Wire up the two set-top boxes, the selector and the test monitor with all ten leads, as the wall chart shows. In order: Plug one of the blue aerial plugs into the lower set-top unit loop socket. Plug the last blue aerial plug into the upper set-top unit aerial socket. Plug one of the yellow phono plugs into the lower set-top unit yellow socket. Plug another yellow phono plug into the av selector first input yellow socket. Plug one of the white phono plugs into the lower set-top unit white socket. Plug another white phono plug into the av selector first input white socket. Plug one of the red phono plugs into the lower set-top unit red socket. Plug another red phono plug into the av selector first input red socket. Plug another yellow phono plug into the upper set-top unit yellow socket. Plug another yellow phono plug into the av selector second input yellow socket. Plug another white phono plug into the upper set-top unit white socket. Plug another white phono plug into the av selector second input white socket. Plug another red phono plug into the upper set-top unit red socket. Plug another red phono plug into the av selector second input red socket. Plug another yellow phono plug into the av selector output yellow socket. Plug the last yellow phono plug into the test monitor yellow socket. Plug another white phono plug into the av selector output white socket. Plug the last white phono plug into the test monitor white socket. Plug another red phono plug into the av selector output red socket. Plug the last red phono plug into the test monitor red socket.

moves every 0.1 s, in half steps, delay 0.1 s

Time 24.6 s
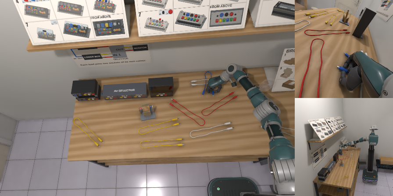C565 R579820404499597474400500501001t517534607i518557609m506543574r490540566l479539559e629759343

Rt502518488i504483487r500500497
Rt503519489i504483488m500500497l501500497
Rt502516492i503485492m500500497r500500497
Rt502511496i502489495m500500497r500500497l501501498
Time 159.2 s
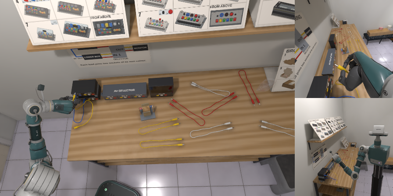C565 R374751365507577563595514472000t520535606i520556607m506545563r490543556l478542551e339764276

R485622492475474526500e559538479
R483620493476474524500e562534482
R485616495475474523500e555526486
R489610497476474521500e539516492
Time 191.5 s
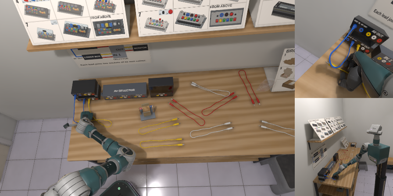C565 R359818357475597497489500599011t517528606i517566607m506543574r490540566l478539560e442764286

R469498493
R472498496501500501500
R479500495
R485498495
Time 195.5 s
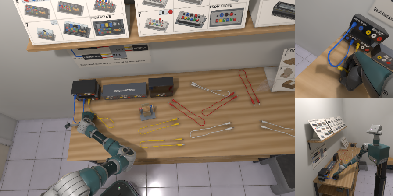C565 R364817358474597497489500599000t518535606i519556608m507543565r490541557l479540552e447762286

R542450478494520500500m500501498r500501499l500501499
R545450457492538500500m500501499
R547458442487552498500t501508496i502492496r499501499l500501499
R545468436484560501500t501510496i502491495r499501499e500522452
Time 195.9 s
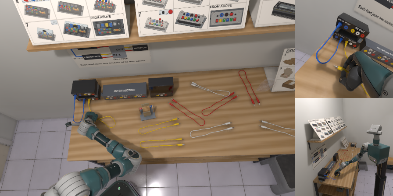C565 R374808350474596497514507599000t518535606i519556608m507545563r490542556l478541551e452763279

R543474440484562503500t501511495i502490494r499502499e491522454
R541480453484562503500t502512494i502489493
R540486470486562505500t502513493i502488492r500501500
R539494492485562508500
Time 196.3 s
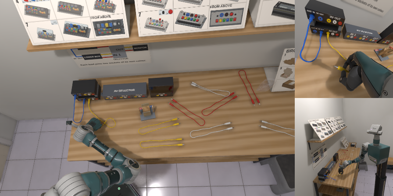C565 R383803341469595500555518582000t517535606i518556608m507545563r490543556l478542551e449768270

R539502511485562508500
R538506530487562509500e456516505
R536510546488562511500e454512517
R535516563492560512500t502509496i502491495
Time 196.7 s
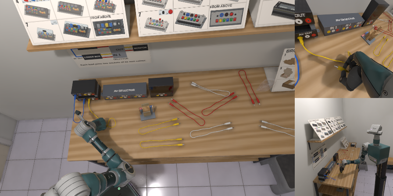C565 R392804347463593506583530547000t517536606i519556608m507545563r490543556l478542551e440771270

R534518571494560514500t502507496i502492496
R532516568495554512500t502509496i502491495
R527514560497544508500t501510495i501490494
R520510544500532506500t501512494i501489493
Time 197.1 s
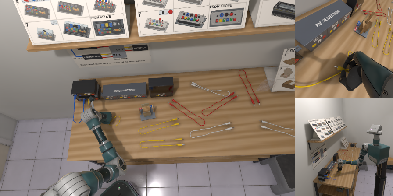C565 R399808363459589517591540511000t518535606i518556608m507545563r490543556l478542551e429772277

R514506528500522506500
R507502510500512503500t502513493i502488492
R501498501t502509495i497492495
Rt503506497i496495497
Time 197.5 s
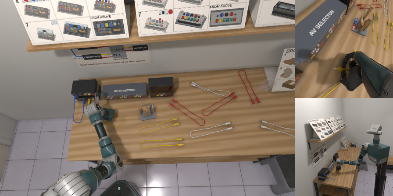C565 R400809367458588521591543501000t516535606i521555608m507545563r490543556l478542551e426772280

hold
hold
Ri501494497
hold
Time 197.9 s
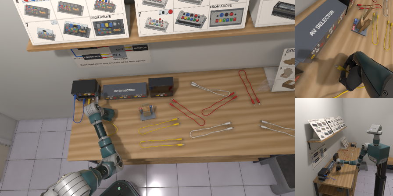C565 R400809367458588521591542502000t518535606i519556608m507545563r490543556l478542551e426772280

hold
hold
hold
R498504513503498500500
R495510531
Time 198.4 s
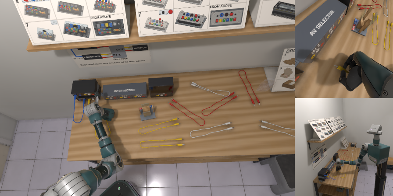C565 R400809367458588521591542502000t518535606i519556608m507545563r490543556l478542551e426771280

R492514548503496500500
R490514555e488480546
R493510552501498499500
R496506544501498499500t501508496i502493496
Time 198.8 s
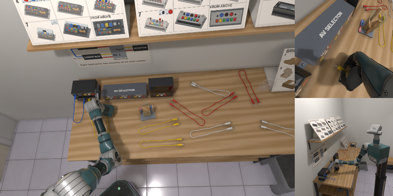C565 R398812378458588522591542505000t518535606i519556608m507545563r490543556l478542551e423768289

R498502531t501509495i502492495
R498500518t501510495i502491495
R498500507
hold
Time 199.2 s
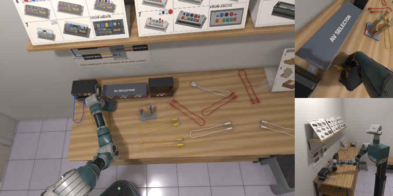C565 R398813385458588522591542506000t518535606i520556608m507545563r490543556l478542551e421766293

Rt500506498i499494497
Rt500505498i499495497
R500498497t501505498
hold
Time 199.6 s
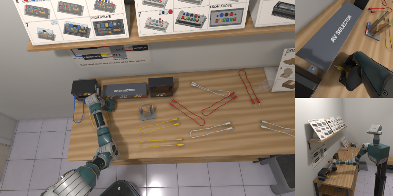C565 R398814385458588522591542506000t518535606i518556608m507545563r490543556l478542551e421766293

hold
hold
hold
R499496501499500501500
R500496506499502501500
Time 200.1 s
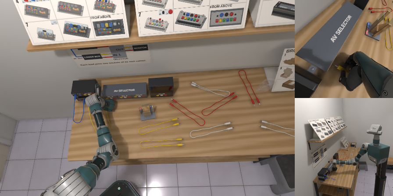C565 R398814385458588522591542505000t518535606i519556608m507545563r490543556l478542551e421766293

R500496508
R500498508
R500498508
R500498508
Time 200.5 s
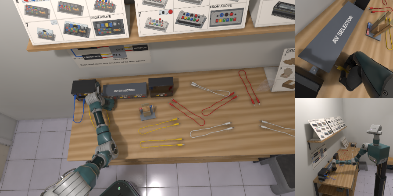C565 R398813387458588521590543504000t518535606i519556608m507545563r490543556l478542551e419764296

R500496508500500500500
R501496507
Rt500506497i501493497
R500498503t501508496i502492496
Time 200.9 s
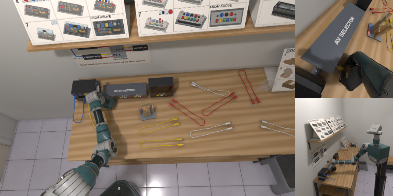C565 R398813388458588521590542504000t518535606i518556608m507545563r490543556l478542551e419763297

Rt502509496i502491495
Rt502510495i502490494
R497496503t502513493i502487492
R497496508t503519488i504482487m500500501l500500501
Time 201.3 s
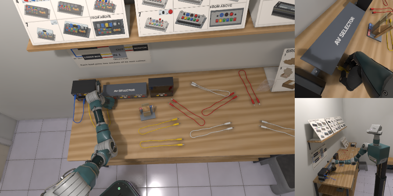C565 R398813389458588521590542504000t517536606i519556608m507545563r490543556l478542551e419763297

R494496514t504521487i505480486
R495496515i505480485m500501500
R498494518l501500500
R499494520i505479485m500500499
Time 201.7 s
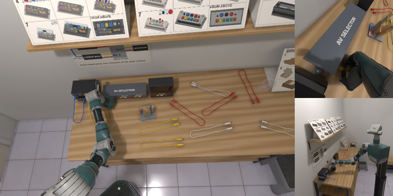C565 R397814390458588521590542504000t517537606i518556608m507545563r490543556l478542551e417762299

R499494520
hold
R498494513
hold
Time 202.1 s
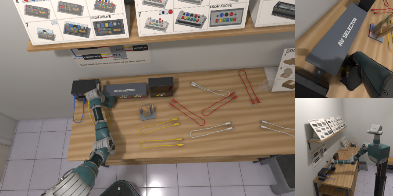C565 R397814391458588521590542504000t516537606i518556608m507545563r490543556l478542551e417761300

hold
R499496501t502511494i502488493
R499496490500500500500t501500500i500499500
R499498490t499499500i498500500
Rt499498500i496501499
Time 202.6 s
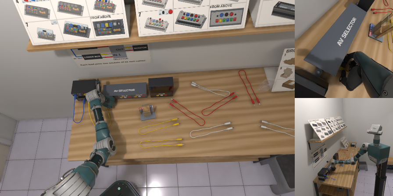C565 R398814391458588521590542503000t518536606i521557609m507545563r490543556l478542551e418762299

Rt499498499i499502499
Rt499497500i499502499
Rt500493500i499508499m500499504r500498503l500498502
R502496496t501495501i499508499m500499506r500499503l501498503
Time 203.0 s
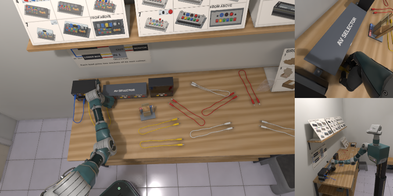C565 R397814390458588521590542504005t516532606i518560608m507545563r490543556l478542551e418762299

R503492495t501498501i499505500m500500506r500498506l501498505
R506484492i499500500m500500506r500500504l500500504
R511472485i500499500m500500506r500500502l500500502
R514464474501502501500i500499500r500500502l500500502
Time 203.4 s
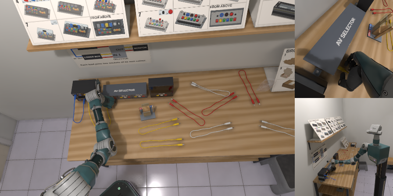C565 R398812389458588521590542504011t517529607i517566608m507544571r490541562l478540556e419763297

R512460454503504500500r500500502
R510460440504504499500l500500502
R506466444506502500500r500500502
R504474456504502502500l501500501e521512473
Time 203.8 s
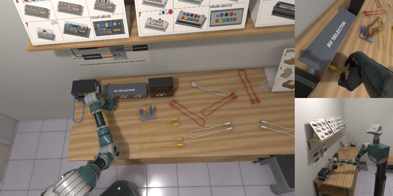C565 R401803380459588524591542503011t517529607i517565608m507544574r490541564l478539558e424768289

R501488475500502500500r500499501
Rr500499501
hold
hold
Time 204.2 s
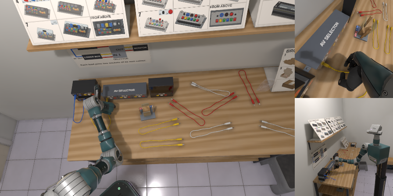C565 R401801376459588525591542502011t517529607i517565608m507544574r490540566l479539559e426768287

R500488492500490497500t500497500i500502500
R502476485500478492500t499491500i499508500
R504464478504464486500t498487501i498513500
R504456475505452482500t498485508i498516509
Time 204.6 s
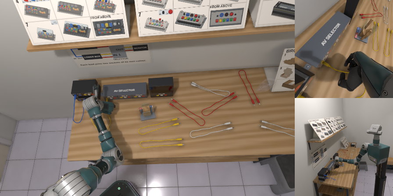C565 R402798374460589521592538512019t517523607i517571608m507544574r490540566l479539559e430768286

R504452472507448481500t498485514i498517517
R506452473507448481500t501483515i500513515
R503452473510448481500t501488509e565478495
R503452473511448482500i500503501e570474494
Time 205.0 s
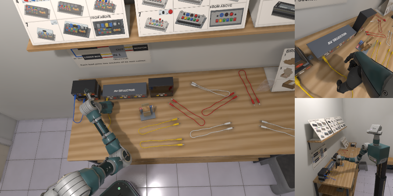C565 R403788368468594512585523547050t516503623i515592625m507544574r490540566l479539559e442765285

R504452472514448485500i500502500
R504454472515450487500
R503458476515456489500t499500500
R501464480513462491500
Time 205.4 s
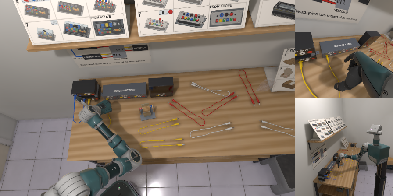C565 R403779362475596511563508577054t516500624i515594625m507544574r490540566l479539559e456759282

R501474486509472495500
R501482489506482497500
R499490493503492497500
R499496496501496499500
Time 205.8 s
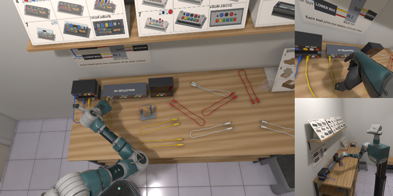C565 R404774360477596512548500588054t515500624i515594625m507544574r490540566l479539559e461756280

hold
R500500497
hold
B498498500
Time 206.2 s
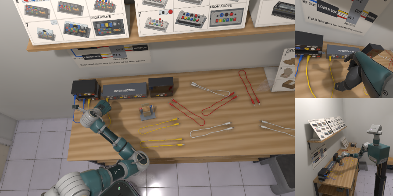C565 R404774360477597512547500588054t515500624i515594625m507544574r490540566l479539559e461756280

B495494500
B490488500
B486483500
B482478500
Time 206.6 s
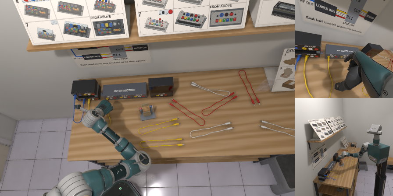C565 R409774360477597512548500588054t515500624i515594625m507544574r490540566l479539559e467756280

B479474500
B476470500
B473467501
B470463501
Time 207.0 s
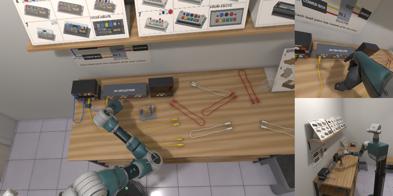C565 R425774361477597512548500588054t515500624i515594625m507544574r490540566l479539559e482756280

B467460500
B464457500
B462454500
B460452500
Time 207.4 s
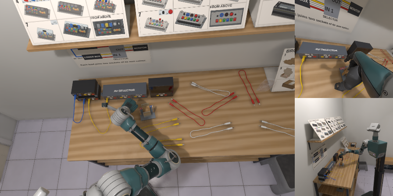C565 R448774362477597512547500588054t515500624i515594625m507544574r490540566l479539559e506756281

B459450500
B458449501
B458448501
B457448500
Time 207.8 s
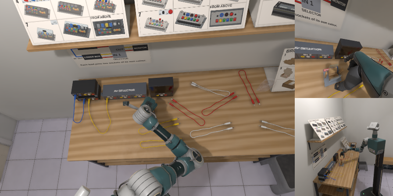C565 R476774363477597512547500588054t515500624i515594625m507544574r490540566l479539559e533756283

B457448500
B457448500
B458449501
B459450501
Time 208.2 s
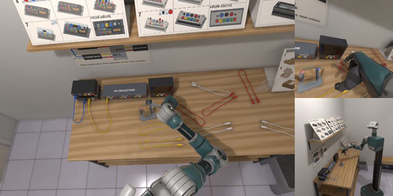C565 R504774364477597512547500588054t515500624i515594625m507544574r490540566l479539559e562756284

B461452501
B463454500
B465457500
B467460500
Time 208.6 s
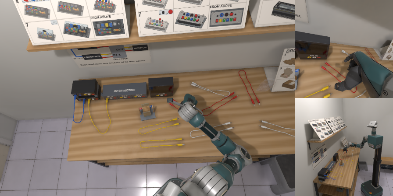C565 R529774365477597512547500588054t515500624i515594625m507544574r490540566l479539559e587756285

B470463500
B473467500
B476471500
B479475501
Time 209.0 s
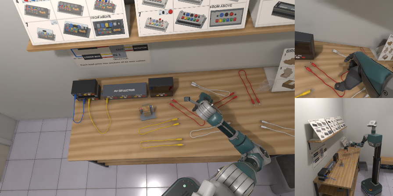C565 R548774366477596512547500588054t515500624i515594625m507544574r490540566l479539559e606756286

B483479500
B487484500
B491489500
B495494500
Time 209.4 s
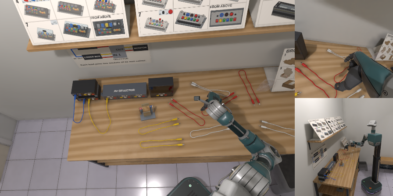C565 R557774366477596512547500588054t515500624i515594625m507544574r490540566l479539559e615756287

hold
hold
hold
hold
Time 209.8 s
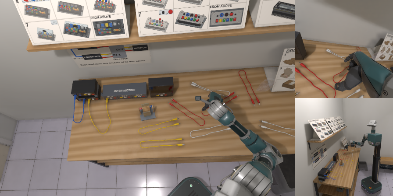C565 R557774367477597512547500588054t515500624i515594625m507544574r490540566l479539559e616756287

hold
hold
hold
hold
R498512515
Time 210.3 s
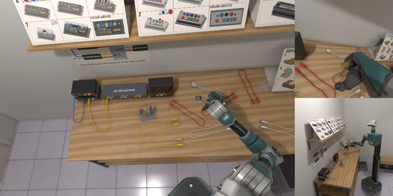C565 R558774367477597512547500588054t515500624i515594625m507544574r490540566l479539559e616756287

R497526538
R494542562
R491552580500502500500
R490558587
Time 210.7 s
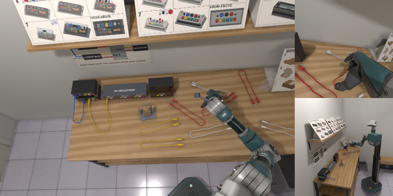C565 R557781377477597512547500588054t515500624i515594625m507544574r490540566l479539559e611757292

R490558587
R491558586
R493558585503502500500e452496546
R495552575
